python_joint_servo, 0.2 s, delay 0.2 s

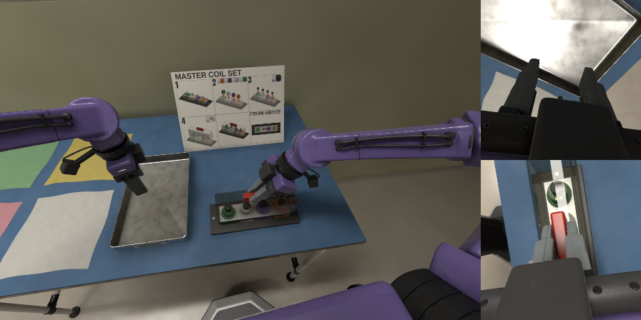R joints 141 58 35 133 -42 -45 -30, 386 -112 126, 4 56 -83, 100 -7 0, 16. L joints 144 34 36 110 -30 -77 -7, 470 189 162, 0 0 -100, -97 -26 0, 51. Torso joints 742. Base. Head -12 50. Camera 126 -16 604, 63 -13 -77, -21 -98 0
right.servo_j([2.453, 1.011, 0.607, 2.314, -0.734, -0.778, -0.518])
right.gripper.move(0.016)
left.servo_j([2.511, 0.600, 0.633, 1.915, -0.529, -1.347, -0.130])
left.gripper.move(0.051)
torso.move(0.742)
base.move(0.000, 0.000, 0.000)
head.move(-0.211, 0.874)

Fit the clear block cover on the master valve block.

right.servo_j([2.416, 0.997, 0.592, 2.310, -0.775, -0.731, -0.535])
right.gripper.move(0.008)
left.servo_j([2.511, 0.601, 0.632, 1.916, -0.530, -1.347, -0.129])
